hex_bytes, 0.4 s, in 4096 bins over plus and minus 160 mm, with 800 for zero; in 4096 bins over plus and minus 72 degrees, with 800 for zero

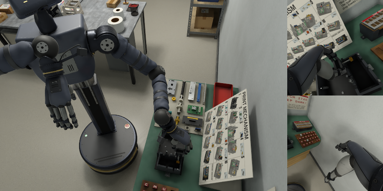R -283 544 374, 0 100 0, 22 0 -98, 96, tips 15 -12 123, 21 106 124, 4 106 125, -13 107 122, -28 104 102. L 108 930 378, -7 98 -17, -96 -2 27, 29, tips 16 -24 124, 24 -68 125, 6 -68 125, -10 -42 56, -22 -42 51. Base. Camera 1020, -6 79 62, 100 8 0

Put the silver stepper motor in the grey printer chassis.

8008008008008008000008008008008008008008008008008008008008008008007E580487D7FD8057FED99800800800800800800800800800800800800800800800800800800
